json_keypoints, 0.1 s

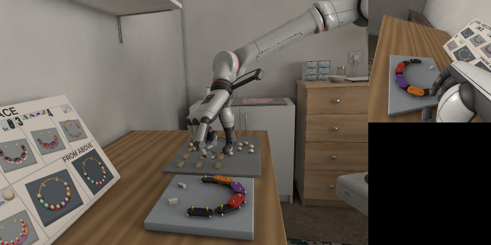R 602 -51 74, -10 20 -97, 87 49 2, 14, tips 24 41 155, 24 92 157, 9 62 104, -14 57 89, -30 56 81. Base. Camera 812 626 334, -17 -96 -22, -98 18 -6
{"arm": {"points": [613.6, -75.3, 190.7, 587.1, -59.1, 73.5, 616.9, -42.5, 74.1], "thumb": [24.4, 41.3, 155.0], "index": [24.4, 91.6, 156.9], "middle": [9.2, 61.8, 103.9], "ring": [-13.9, 56.9, 89.5], "little": [-30.3, 55.6, 81.1]}, "base": [0.0, 0.0, 0.000]}

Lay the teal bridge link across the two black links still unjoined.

{"arm": {"points": [598.7, -143.4, 190.4, 578.2, -122.6, 72.8, 610.5, -113.2, 73.6], "thumb": [24.5, 41.6, 155.0], "index": [24.4, 91.5, 156.8], "middle": [9.2, 62.1, 104.3], "ring": [-14.0, 57.0, 92.0], "little": [-30.0, 55.7, 83.2]}, "base": [0.0, -0.2, 0.000]}
